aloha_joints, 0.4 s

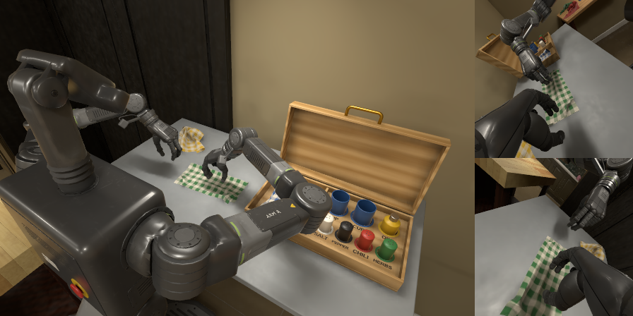R joints 77 25 -77 93 94 -64 -32, 441 25 59, 0 0 -100, -7 100 0, 42, tips 15 18 124, 24 75 125, 6 75 125, -10 41 66, -21 39 60. L joints 69 66 -62 109 106 -70 -41, 414 230 99, 0 0 -100, -19 98 0, 37, tips 15 -21 125, 24 -72 126, 6 -73 125, -10 -41 66, -21 -39 60. Torso joints 277. Base. Camera -138 -441 724, 66 43 -62, 53 -85 -1
[1.205, 1.145, -1.086, 1.908, 1.850, -1.213, -0.715, 0.38, 0.015, -0.021, 0.125, 0.024, -0.072, 0.126, 0.006, -0.073, 0.125, -0.010, -0.041, 0.066, -0.021, -0.039, 0.060, 1.342, 0.440, -1.345, 1.625, 1.645, -1.119, -0.551, 0.43, 0.015, 0.018, 0.124, 0.024, 0.075, 0.125, 0.006, 0.075, 0.125, -0.010, 0.041, 0.066, -0.021, 0.039, 0.060, 0.277, 0.000, 0.000, 0.000]

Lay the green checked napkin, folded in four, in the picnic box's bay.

[1.287, 1.158, -1.091, 1.698, 1.931, -1.318, -0.853, 0.38, 0.015, -0.021, 0.125, 0.024, -0.072, 0.126, 0.006, -0.073, 0.125, -0.010, -0.041, 0.065, -0.021, -0.039, 0.060, 1.308, 0.320, -1.371, 1.494, 1.605, -1.082, -0.591, 0.43, 0.015, 0.019, 0.124, 0.024, 0.075, 0.125, 0.006, 0.075, 0.125, -0.010, 0.040, 0.066, -0.021, 0.039, 0.060, 0.277, 0.000, 0.000, 0.000]
